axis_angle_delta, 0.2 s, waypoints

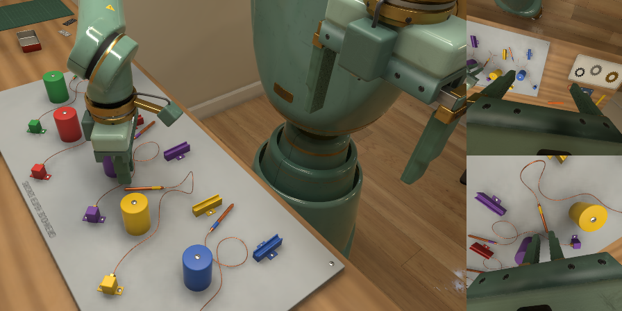R 547 42 42, -1 0 -100, 56 83 0, 18. L 422 346 282, 0 0 -100, 0 100 0, 110. Camera 707 499 521, -47 -55 -69, -79 60 6

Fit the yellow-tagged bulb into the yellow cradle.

right position: 0.5 0.4 0.0; rotation: 0.00 0.01 1.00 3.0
left position: 0.0 0.0 0.0
